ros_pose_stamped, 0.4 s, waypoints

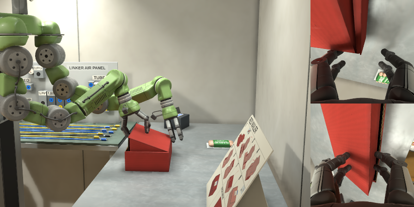R 511 53 115, 38 -1 -93, -93 2 -38, 58, tips 18 -37 147, 18 37 147, -18 37 147, -18 -37 147. L 678 147 70, 30 -17 -94, 2 98 -17, 90, tips 19 53 147, 18 -53 147, -18 -53 147, -18 53 147. Base. Camera 701 -1569 531, -7 98 -17, 100 7 -1
right_pose: {position: {x: 0.5113, y: 0.0532, z: 0.1150}, orientation: {x: -0.687, y: 0.701, z: -0.138, w: 0.133}}
right_gripper: {position: 0.0576}
right_thumb: {thumb_x: 0.0183, thumb_y: -0.0367, thumb_z: 0.1468}
right_index: {index_x: 0.0184, index_y: 0.0369, index_z: 0.1469}
right_middle: {middle_x: -0.0184, middle_y: 0.0371, middle_z: 0.1468}
right_ring: {ring_x: -0.0184, ring_y: -0.0372, ring_z: 0.1468}
left_pose: {position: {x: 0.6776, y: 0.1469, z: 0.0703}, orientation: {x: -0.003, y: 0.984, z: -0.088, w: 0.153}}
left_gripper: {position: 0.0897}
left_thumb: {thumb_x: 0.0185, thumb_y: 0.0531, thumb_z: 0.1466}
left_index: {index_x: 0.0184, index_y: -0.0527, index_z: 0.1465}
left_middle: {middle_x: -0.0184, middle_y: -0.0527, middle_z: 0.1469}
left_ring: {ring_x: -0.0184, ring_y: 0.0527, ring_z: 0.1467}
base: {forward: 0.0000, left: 0.0000, turn_left: 0.000}

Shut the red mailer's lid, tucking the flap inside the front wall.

right_pose: {position: {x: 0.5047, y: 0.0533, z: 0.0918}, orientation: {x: -0.699, y: 0.714, z: -0.036, w: 0.038}}
right_gripper: {position: 0.0377}
right_thumb: {thumb_x: 0.0182, thumb_y: -0.0331, thumb_z: 0.1468}
right_index: {index_x: 0.0184, index_y: 0.0304, index_z: 0.1466}
right_middle: {middle_x: -0.0184, middle_y: 0.0300, middle_z: 0.1461}
right_ring: {ring_x: -0.0184, ring_y: -0.0324, ring_z: 0.1468}
left_pose: {position: {x: 0.6783, y: 0.1468, z: 0.0695}, orientation: {x: -0.001, y: 0.984, z: -0.088, w: 0.153}}
left_gripper: {position: 0.0906}
left_thumb: {thumb_x: 0.0185, thumb_y: 0.0528, thumb_z: 0.1472}
left_index: {index_x: 0.0184, index_y: -0.0533, index_z: 0.1466}
left_middle: {middle_x: -0.0184, middle_y: -0.0522, middle_z: 0.1469}
left_ring: {ring_x: -0.0184, ring_y: 0.0523, ring_z: 0.1467}
base: {forward: -0.0001, left: 0.0000, turn_left: 0.000}
